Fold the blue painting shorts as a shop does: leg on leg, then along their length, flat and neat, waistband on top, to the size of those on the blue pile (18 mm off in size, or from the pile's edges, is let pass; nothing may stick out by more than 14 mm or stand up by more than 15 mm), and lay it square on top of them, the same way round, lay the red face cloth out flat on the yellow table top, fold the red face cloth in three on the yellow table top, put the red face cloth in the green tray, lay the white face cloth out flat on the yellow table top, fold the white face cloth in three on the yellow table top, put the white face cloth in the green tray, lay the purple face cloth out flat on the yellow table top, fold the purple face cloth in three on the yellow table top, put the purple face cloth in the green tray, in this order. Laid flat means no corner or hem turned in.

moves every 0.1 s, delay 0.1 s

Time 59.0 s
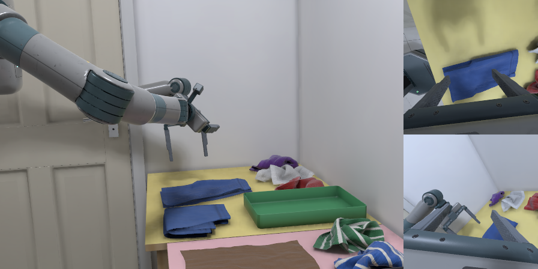C510 R502551641533517593559573466119e447522501 L485597677509599488599493514120e398537712

R519541527513532552500e493538550
R514553522509532552500e493534551
R508561517505532551500e493529551
R500565511500530548500e493524551
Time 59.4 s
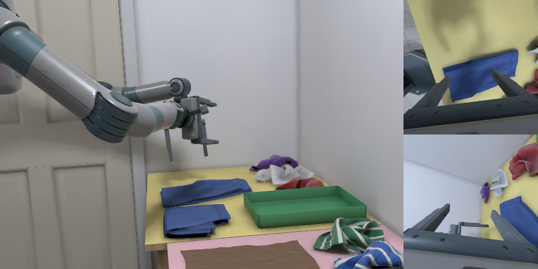C510 R510563651553528580492596472119e446534517 L485597677509599487599493514120e398537712

R492563506496528545500e494519548
R485559501493525541500e495514545
R482551496490522536500e498509541
R484541489487518531500e501503536
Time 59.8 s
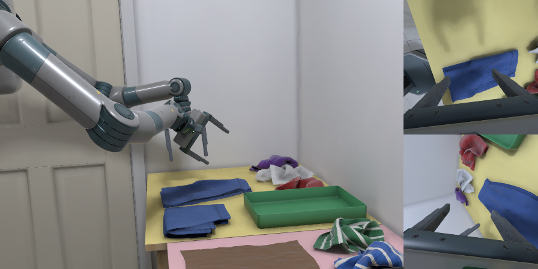C510 R510585654554558561436575485119e443542533 L485597677509599487599493514120e398537712

R489529482485514525500e504498530
R492520477484510521500e506494525 L499499499
R492513475484507519500e507492522
R489508476485505518500e507491520
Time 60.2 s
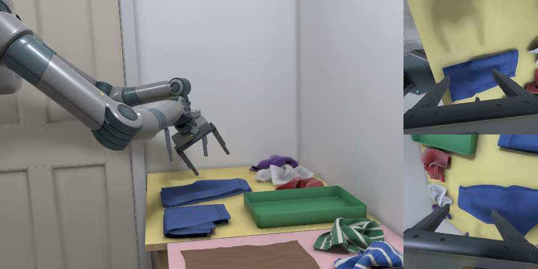C510 R506597649541581542413549490119e444542542 L485597677509599487599493514120e398538712

R487504478487504517500e507491519
R485501481488503515500e506491518
R484500484490501514500e505492516
R484498486491501513500e504493515
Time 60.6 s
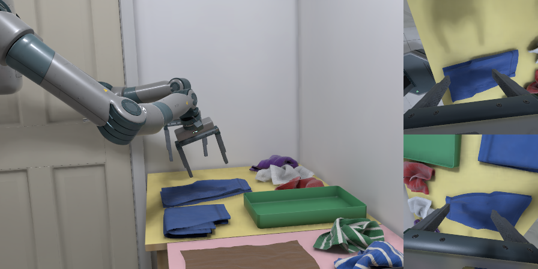C510 R502599642524593527405528488119e446540548 L485597677509599487599493514120e398538712

R485496488492500511500e504494513
R486496491494500510500e503495512
R489496492495500508500e503496510
R491496494497500506500
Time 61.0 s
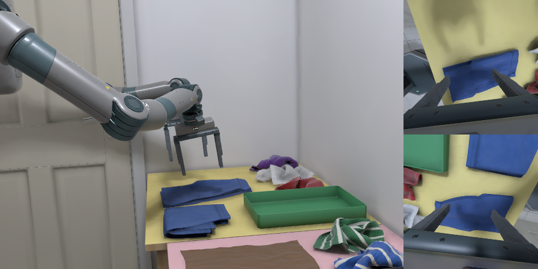C510 R497599638511598518402513487119e448538551 L484597677509599487599493514120e398538712

R494497496498499504500
hold
hold
hold
